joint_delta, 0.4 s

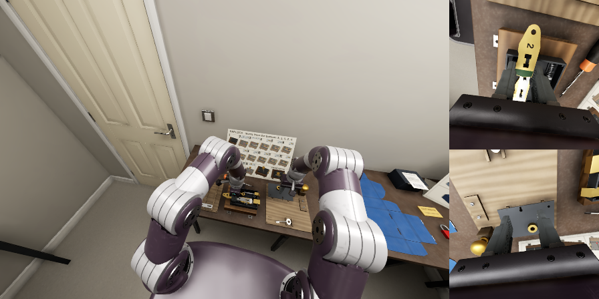R joints 3 38 27 82 0 32 -5, 496 -213 1021, 1 0 -100, -2 100 0, 42. L joints -21 35 36 85 -2 24 -67, 431 52 986, 0 1 -100, 100 2 0, 29. Torso joints 870. Base. Camera 23 17 1749, 69 16 -70, 22 -98 0

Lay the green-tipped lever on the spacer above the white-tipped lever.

L405573454411514561583491 B500500500
